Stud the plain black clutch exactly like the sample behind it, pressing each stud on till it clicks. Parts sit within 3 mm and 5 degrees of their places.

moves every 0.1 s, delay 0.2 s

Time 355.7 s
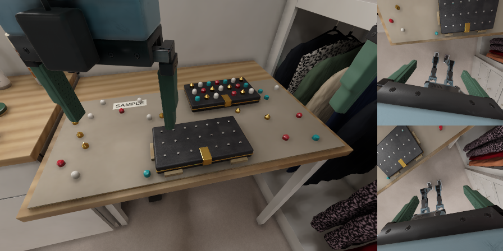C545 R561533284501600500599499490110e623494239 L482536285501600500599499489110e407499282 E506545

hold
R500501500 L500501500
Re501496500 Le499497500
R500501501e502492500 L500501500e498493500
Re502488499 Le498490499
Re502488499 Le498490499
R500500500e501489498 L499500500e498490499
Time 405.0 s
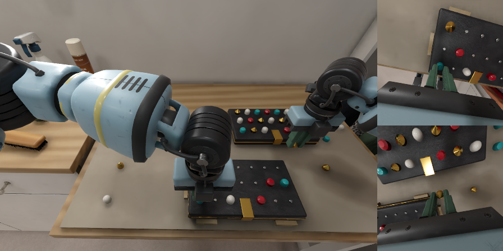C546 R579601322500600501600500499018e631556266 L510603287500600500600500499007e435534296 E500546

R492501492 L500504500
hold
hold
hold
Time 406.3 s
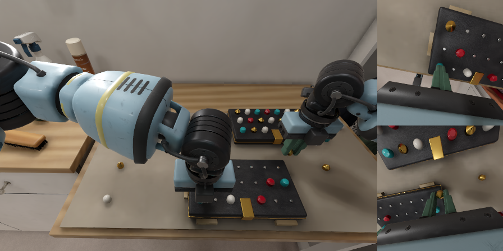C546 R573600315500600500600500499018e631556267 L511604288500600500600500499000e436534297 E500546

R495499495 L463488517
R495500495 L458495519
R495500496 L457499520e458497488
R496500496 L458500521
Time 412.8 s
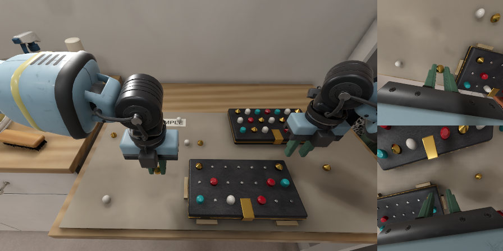C546 R579599316500600500600500497034e633556263 L485598301500600500600500499018e410531290 E500546

R548500528501504500500 L534501485
R548500527501504500500 L535500485e535498506
R547500527501504500500 L535500486e536496504
R543504526501504500500 L532501487
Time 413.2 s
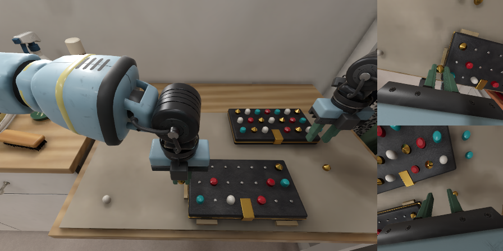C546 R600599328500600500600500491034e635553261 L501598295500600500600500499018e425531295 E500546

R538510523500503499500 L528501488
R526515516500503499500 L522502490
R514517509501504499500 L516502493
R504511504 L508501496
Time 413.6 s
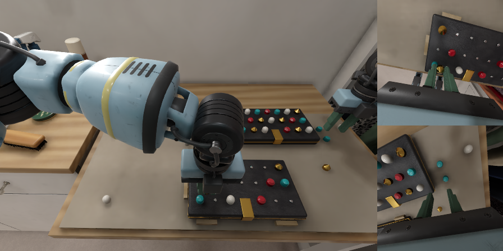C546 R619601339499600499599501486034e633553264 L515598289500600500600500499018e440530296 E500546

R501504501
hold
hold
R500510500 L500511500
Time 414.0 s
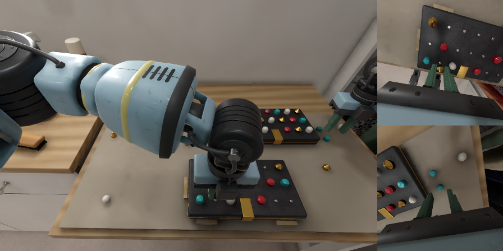C546 R623606341500600500598500482034e632554265 L520599287500600500600500499018e444531296 E500546

R501519499 L500519500
R501522499 L500517501
R500519500 L500510501
R499514500 L499508500
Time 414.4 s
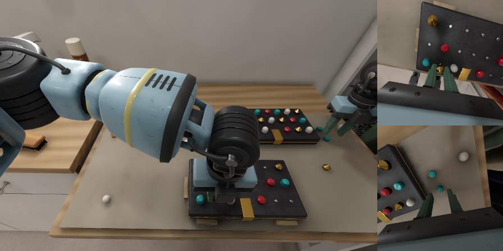C546 R623610341500600500598500482034e632556265 L520603287500600500600500499018e445534296 E500546

R500509500 L500506500
R500505500
hold
hold
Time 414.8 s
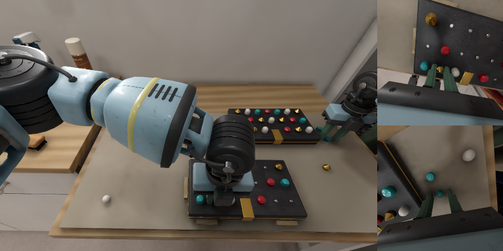C546 R623616341500600500598500482034e632558265 L520607287500600500600500499018e445536297 E500546

hold
R500500500500500500466 L499502500500500500510
L499502500500500500507
hold
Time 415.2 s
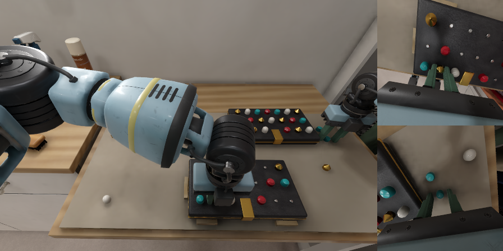C546 R623617341500600500598500482034e632559265 L520607287500600500600500499019e445536297 E500546

hold
hold
hold
R500490500 L501494500
R499473500 L501484500
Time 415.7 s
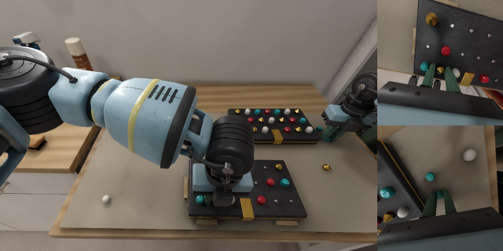C546 R623617341500600500598500482018e632559265 L519607287500600500600500499025e445536297 E500546

R490463496500498500500 L500482500
R475463491499495500500 L499490501
R464473487499493500500 L500498500500500500475
R458487486499493500500
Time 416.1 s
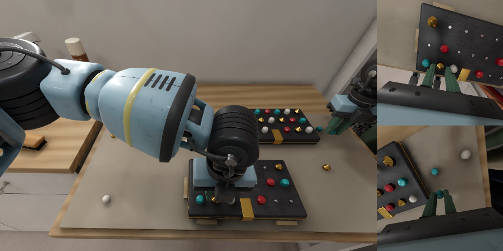C546 R620605340500600501599500484018e632555264 L520601287500600500600500499025e444533296 E500546

R462496487499493500500 L500502500
R470500490500492501500 L500504500
R481501493500494501500 L500505500
hold
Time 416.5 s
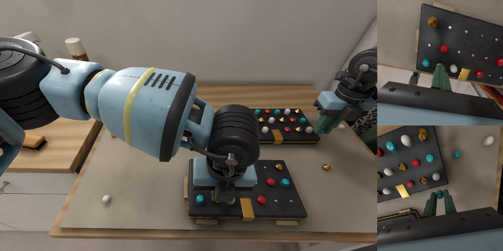C546 R603599334501600500600499496018e633554264 L520602287500600500600500499000e444533296 E500546

R498500500
hold
hold
L500508500
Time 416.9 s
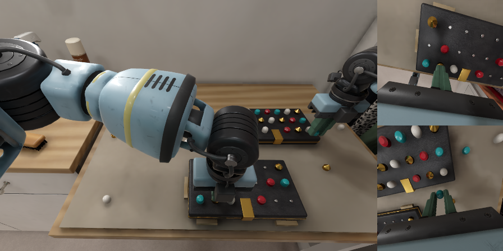C546 R600600333500600500600500499018e633554264 L520602287500600500600500499000e444533296 E500546

L500512500
L500512500
L500512500
R501501501 L500512500499500501500
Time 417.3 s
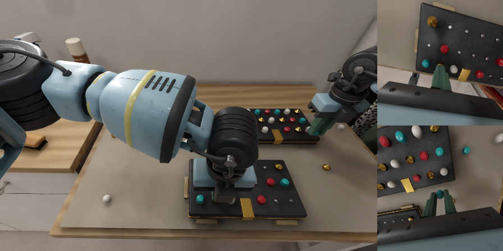C546 R600599333500600500600500499018e633554265 L520603288501600501600499499000e444534297 E500546

hold
R498500500 L498510500
R486500496 L493500500
R472500492 L484489501500500500534e484490499
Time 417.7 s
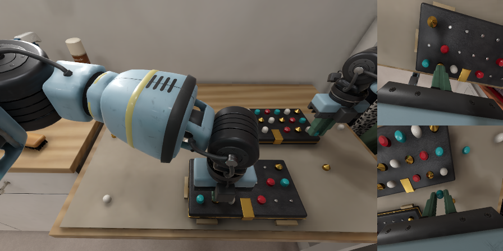C546 R600600333500600500600500499018e633554265 L520603287500600500600500499000e445534297 E500546

R461499487 L468486502500500500500e468488498
R455499484 L455490502e456491496
R454500484e489500513 L450496502e450495493
R455501485499500500500 L450499502e449498490
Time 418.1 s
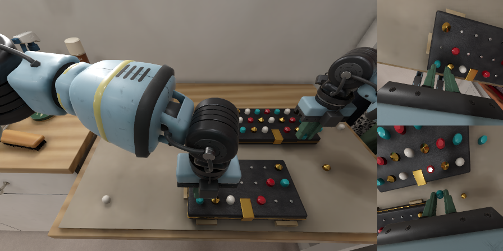C546 R586599328500600501600500499018e631555266 L509598287500600500600500499028e437531296 E500546

R455500486 L450500503e449501487
R455501485 L450501502e450501483
R455500484 L450500502e450502479
R455499485 L451499502e451501475
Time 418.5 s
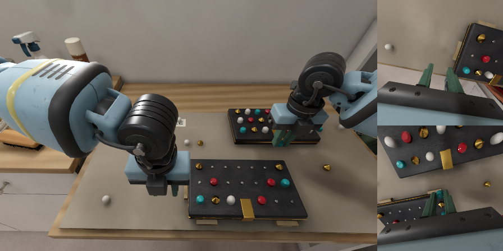C546 R566599321500600500600500499018e625555272 L487598288500600500600500499034e414529291 E500546

R455503484 L451502502499500500500e451503471
R455500485500500499500e472498521 L451500503
R457500486e473492520 L454505503
R462501487e473494517 L460510502
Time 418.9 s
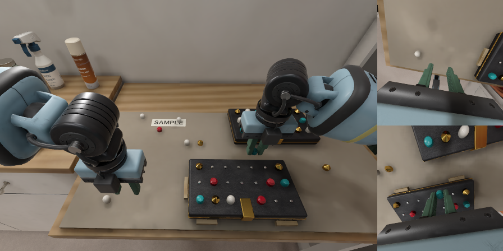C546 R546600314500600500600500499018e615558280 L465598290501600500600499499034e392531280 E500546

R471502490 L474514501
R479502493 L487516500
R490502496 L495511500
R497501499
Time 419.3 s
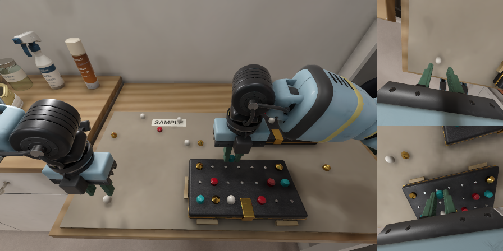C546 R531600309500600500600500499018e604556288 L450603290500600500600500499034e378534268 E500546

hold
hold
R500511500 L500509501
R500520500 L500518501
R500518501 L500521500
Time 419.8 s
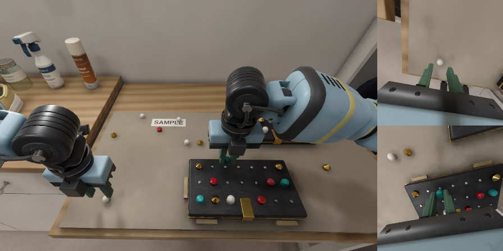C546 R529600309500600500600500499018e602556289 L449605290500600500600500499034e377536267 E500546

R500511501 L500518500
R500507500 L500514500
R500505499 L500510500
R500505499 L500505500
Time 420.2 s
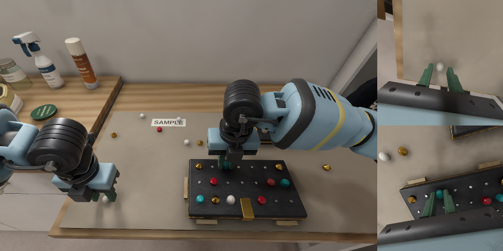C546 R529607309500600500600500499018e602560288 L449613290500600500600500499034e378540268 E500546

hold
hold
R500489499
R500473500
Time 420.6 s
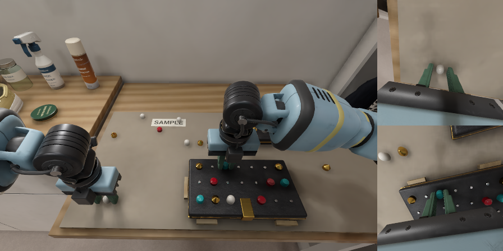C546 R529608309500600500600500499018e602560288 L449616290500600500600500499034e378542269 E500546

R500478500
hold
hold
hold
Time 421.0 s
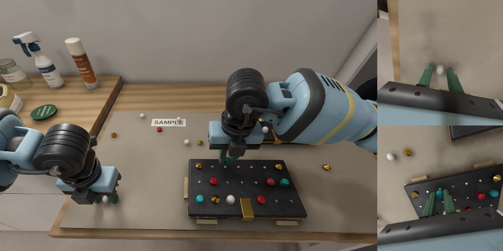C546 R529601309500600500600500499018e602557289 L449616290500600500600500499034e378541269 E500546

R500510501
R500519501
R500517500
R500510500
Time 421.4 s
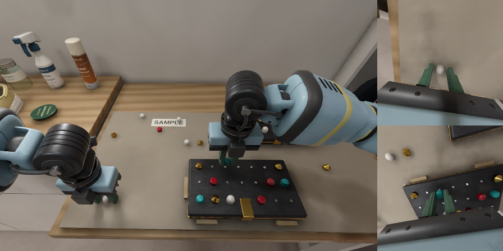C546 R529604309500600500600500499018e602557289 L449616290500600500600500499034e378541269 E500546

R500507500
R500506500
hold
hold
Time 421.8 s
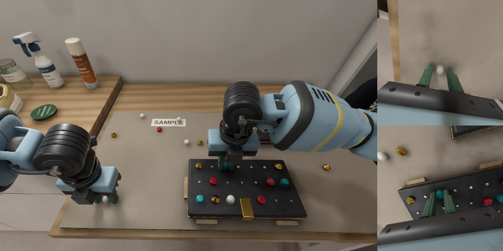C546 R529608309500600500600500499018e602560288 L449616290500600500600500499034e378541269 E500546

R500502500500500500510 L500501500500500500466
R500502500500500500507
L500500500
hold
R500500500
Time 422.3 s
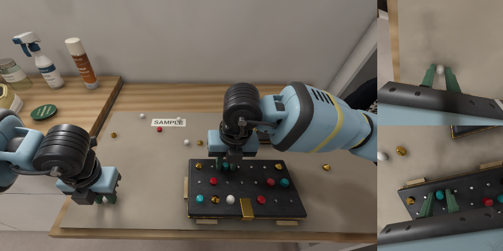C546 R529609309500600500600500499025e602561288 L449616290500600500600500499019e378542269 E500546

hold
R500496500 L500490501
R500487501 L501473501
R500485501 L510463501e506478504
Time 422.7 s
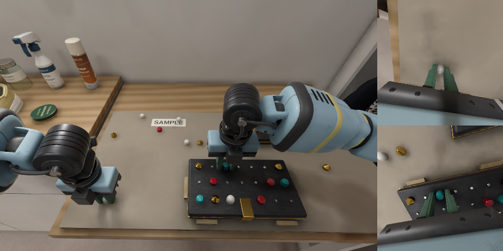C546 R529609309500600500600500499025e602561288 L449615290500600500600500499018e378541269 E500546

L525464503
R500499500500500500475 L537473505
L543487506
R500502500 L540496506
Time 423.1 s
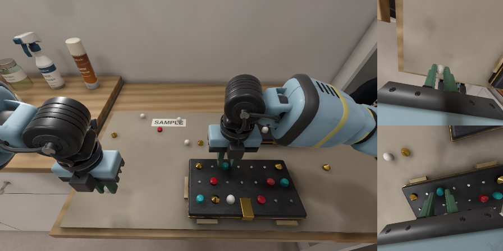C546 R529604309500600500600500499023e602559289 L457600292500600500600500499018e381534272 E500546

R500504500 L531500504e528495519
R500504500 L519500502e518497511
L508500501e506499504
hold
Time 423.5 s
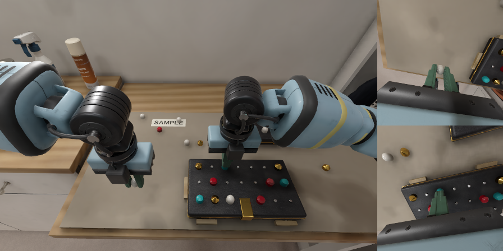C546 R529605309500600500600500499000e602559289 L472598294500600500600500499018e396531283 E500546

hold
hold
R500508500
R500512500
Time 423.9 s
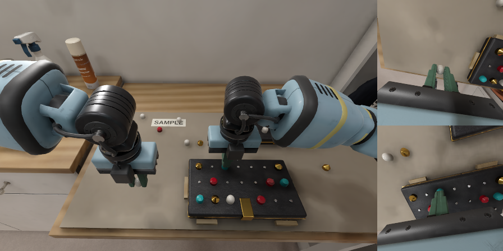C546 R529605309500600500600500499000e602559289 L473598294500600500600500499018e398531284 E500546

R500512499
hold
hold
R503498501 L513500503
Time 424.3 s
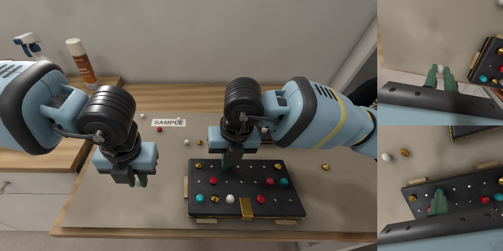C546 R529606310500600501600500499000e602559289 L473598294500600500600500499018e398531285 E500546

R508486503499500500534 L528500505
R522479508 L537499506
R534481510 L541499505
R540486512 L542500505e542497514
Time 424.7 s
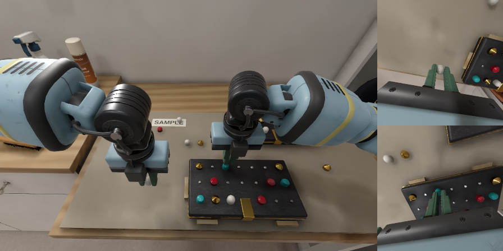C546 R532601310500600500600500499015e603558288 L481598295500600500600500499018e404531287 E500546

R540489514 L541501506501500500500
R538492514 L539501506
R535494512 L535501505
R527495509 L527501503
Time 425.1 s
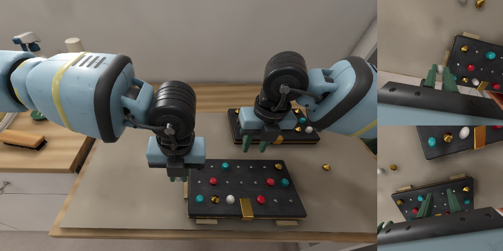C546 R549596316500600500600500499034e614554282 L499598297500600500600500499018e421530294 E500546

R519496506 L519502502
R509498503500500500500 L510501501
hold
R500500500 L500500500
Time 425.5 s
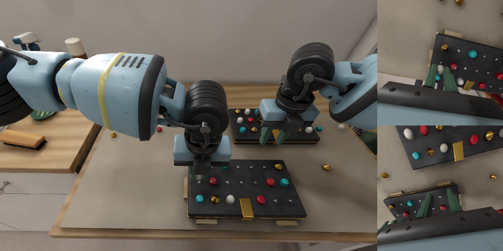C546 R560594320500600500600500499034e621552277 L510599299500600500600500499018e434532296 E500546

hold
L500502500
L499510500
L499518500
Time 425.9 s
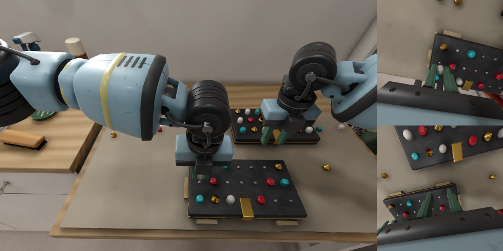C546 R560594320500600500600500499034e622552276 L511599299500600500600500499018e434532296 E500546

L499517500
L500511499
L500507500
L500506500
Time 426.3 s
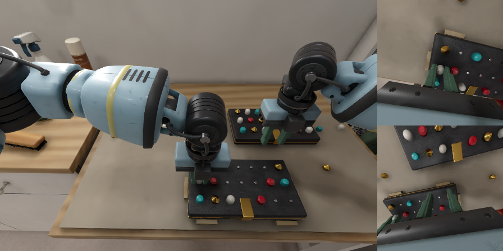C546 R560594320500600500600500499034e622552276 L510605299500600500600500499018e435535296 E500546

hold
hold
L500501500500500500510
L500501500500500500507
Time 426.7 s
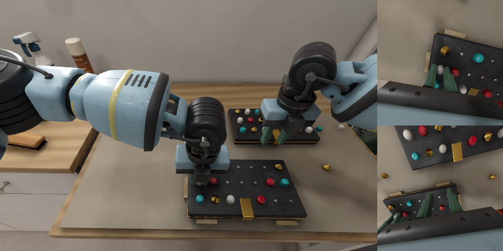C546 R560594320500600500600500499034e622552277 L510607299500600500600500499018e435536297 E500546

hold
hold
L500498500
L500490500
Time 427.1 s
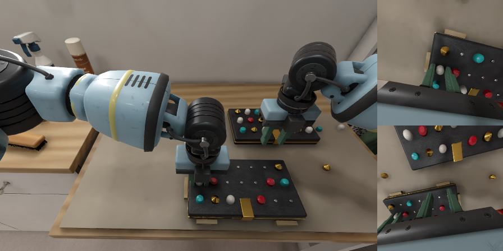C546 R560594320500600500600500499034e622552276 L510607299500600500600500499025e435536297 E500546

L500482501
L500486501
L500495500500500500475
L500500500
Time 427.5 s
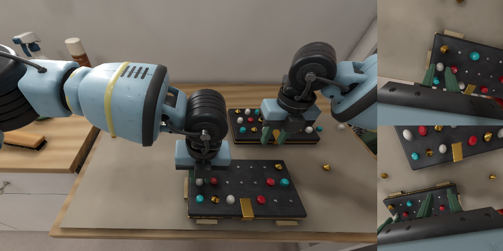C546 R560594320500600500600500499034e622552277 L510602299500600500600500499025e434534296 E500546

L500501500
L500503500
L500506500
L500509500
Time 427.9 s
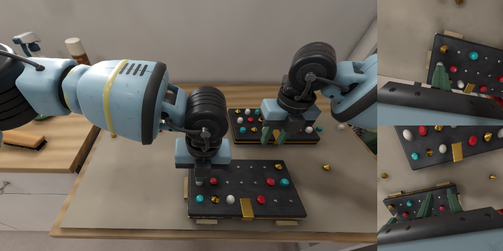C546 R560594320500600500600500499034e622552276 L510602299500600500600500499000e434534296 E500546

L500512500e502504501
R500501501e501498500 L499513500e502503500
hold
hold
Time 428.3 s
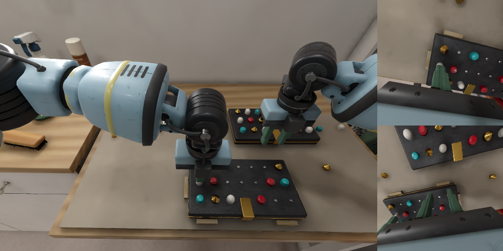C546 R560593319500600500600500499034e622552277 L511602299500600501600500499000e435534297 E500546

hold
R488500503 L493499503
R476501506 L485488507499500501534
R468501507 L471485514
